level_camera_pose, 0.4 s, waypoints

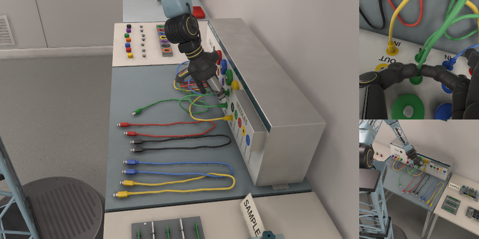R 156 617 935, 50 86 -2, -26 17 95, 2, tips 0 -15 157, 30 94 176, 0 11 160, -30 95 177. Camera 1566, 2 62 79, 100 -3 0
R539654484550586498474517595002t500500500i500500500m500500500r500500500

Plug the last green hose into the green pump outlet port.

R539654484550587499473517595026t500489501i500527483m500513501r500526483
